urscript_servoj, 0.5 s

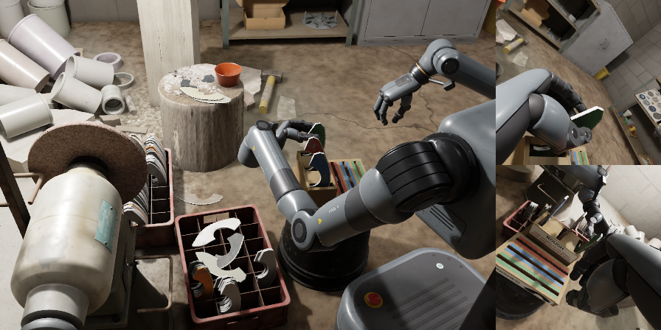R joints 18 55 -18 128 75 -75 -17, 480 -153 528, 1 0 -100, 39 92 0, 15, tips 16 31 124, 25 62 124, 6 62 124, -13 40 67. L joints 24 15 -7 76 94 -69 11, 590 30 465, -40 -91 -14, -92 39 9, 21, tips 17 -28 123, 25 -65 125, 6 -65 124, -14 -66 121. Torso joints 233. Base. Camera -305 760 1302, 66 -38 -65, -48 -88 2
servoj([0.3101, 0.9578, -0.3167, 2.2421, 1.3053, -1.3161, -0.2995]) # right
rq_move(216) # right
set_thumb([0.016, 0.031, 0.124]) # right
set_index([0.025, 0.062, 0.124]) # right
set_middle([0.006, 0.062, 0.124]) # right
set_ring([-0.013, 0.040, 0.067]) # right
servoj([0.4174, 0.2617, -0.1144, 1.3187, 1.6476, -1.1978, 0.1892]) # left
rq_move(199) # left
set_thumb([0.017, -0.028, 0.123]) # left
set_index([0.025, -0.065, 0.125]) # left
set_middle([0.006, -0.065, 0.124]) # left
set_ring([-0.014, -0.066, 0.121]) # left
set_torso([0.233])
set_base([0.000, 0.000, 0.0000])

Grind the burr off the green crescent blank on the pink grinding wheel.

rq_move(215) # right
set_thumb([0.017, 0.030, 0.123]) # right
rq_move(236) # left
set_thumb([0.017, -0.035, 0.124]) # left
set_index([0.024, -0.057, 0.125]) # left
set_middle([0.006, -0.058, 0.124]) # left
set_ring([-0.014, -0.058, 0.121]) # left
set_base([0.000, 0.000, -0.0005])
